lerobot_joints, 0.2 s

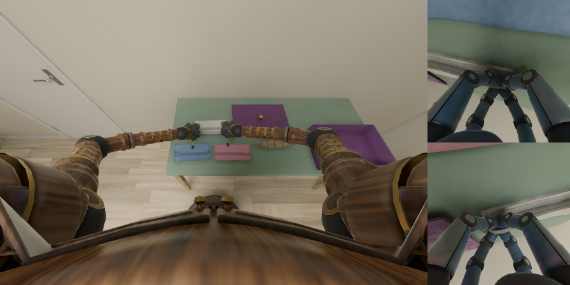R joints 41 56 -121 85 12 -40 51, 729 -87 829, 58 21 -79, 58 58 58, 4, tips 0 -13 176, 10 -4 174, -1 11 174, -13 2 176. L joints 49 56 -123 89 11 -39 48, 712 135 829, 58 -21 -79, -58 57 -58, 4, tips 0 13 175, 10 3 173, -2 -12 174, -13 -2 175. Torso joints 561. Base. Head 0 62. Camera 102 0 1786, 46 0 -89, 0 -100 0
{"right_j1.pos": 40.7, "right_j2.pos": 56.1, "right_j3.pos": -121.1, "right_j4.pos": 85.3, "right_j5.pos": 12.3, "right_j6.pos": -39.9, "right_j7.pos": 50.7, "right_grip.pos": 2, "right_thumb_x.pos": 0.0, "right_thumb_y.pos": -12.9, "right_thumb_z.pos": 175.6, "right_index_x.pos": 10.4, "right_index_y.pos": -3.6, "right_index_z.pos": 173.8, "right_middle_x.pos": -1.3, "right_middle_y.pos": 10.7, "right_middle_z.pos": 174.3, "right_ring_x.pos": -12.7, "right_ring_y.pos": 2.0, "right_ring_z.pos": 175.8, "left_j1.pos": 48.6, "left_j2.pos": 55.9, "left_j3.pos": -123.3, "left_j4.pos": 88.8, "left_j5.pos": 11.1, "left_j6.pos": -38.6, "left_j7.pos": 47.7, "left_grip.pos": 2, "left_thumb_x.pos": 0.0, "left_thumb_y.pos": 12.5, "left_thumb_z.pos": 175.1, "left_index_x.pos": 10.3, "left_index_y.pos": 2.7, "left_index_z.pos": 173.3, "left_middle_x.pos": -2.0, "left_middle_y.pos": -11.5, "left_middle_z.pos": 174.4, "left_ring_x.pos": -12.5, "left_ring_y.pos": -1.9, "left_ring_z.pos": 174.7, "t1.pos": 561.2, "forward.pos": 0.0, "left.pos": 0.0, "turn_left.pos": 0.0, "pan.pos": 0.0, "tilt.pos": 62.1}

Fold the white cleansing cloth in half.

{"right_j1.pos": 41.3, "right_j2.pos": 55.7, "right_j3.pos": -121.3, "right_j4.pos": 85.8, "right_j5.pos": 11.1, "right_j6.pos": -40.2, "right_j7.pos": 50.9, "right_grip.pos": 0, "right_thumb_x.pos": 0.0, "right_thumb_y.pos": 0.0, "right_thumb_z.pos": 167.1, "right_index_x.pos": -8.4, "right_index_y.pos": 0.1, "right_index_z.pos": 160.9, "right_middle_x.pos": 0.1, "right_middle_y.pos": -8.6, "right_middle_z.pos": 161.0, "right_ring_x.pos": 9.0, "right_ring_y.pos": -0.1, "right_ring_z.pos": 160.8, "left_j1.pos": 48.9, "left_j2.pos": 55.6, "left_j3.pos": -123.7, "left_j4.pos": 89.3, "left_j5.pos": 9.6, "left_j6.pos": -39.1, "left_j7.pos": 48.9, "left_grip.pos": 0, "left_thumb_x.pos": 0.0, "left_thumb_y.pos": -0.3, "left_thumb_z.pos": 167.0, "left_index_x.pos": -7.1, "left_index_y.pos": 0.5, "left_index_z.pos": 161.5, "left_middle_x.pos": -0.1, "left_middle_y.pos": 7.5, "left_middle_z.pos": 161.8, "left_ring_x.pos": 7.6, "left_ring_y.pos": 0.1, "left_ring_z.pos": 162.2, "t1.pos": 560.7, "forward.pos": 0.0, "left.pos": 0.1, "turn_left.pos": 0.0, "pan.pos": 0.1, "tilt.pos": 62.1}
